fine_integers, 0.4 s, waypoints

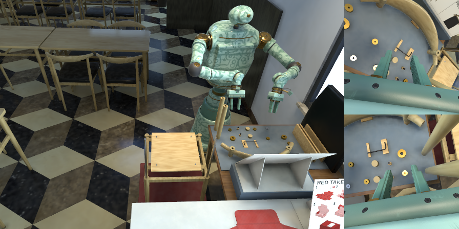R 480 -87 971, 50 -6 -87, -11 -99 0, 39. L 574 133 997, 50 -22 -84, 24 -89 38, 39. Base. Camera 1658 -788 1976, -75 17 -65, 18 98 5
48046,-8718,97146,29993,-1592,8055,3855,57446,13322,99747,27007,4734,6735,3884,0,0,0

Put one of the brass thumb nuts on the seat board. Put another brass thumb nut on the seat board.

48360,-8146,83441,30380,628,8262,3855,60548,16053,84318,30251,-113,8213,3884,3,1,-1
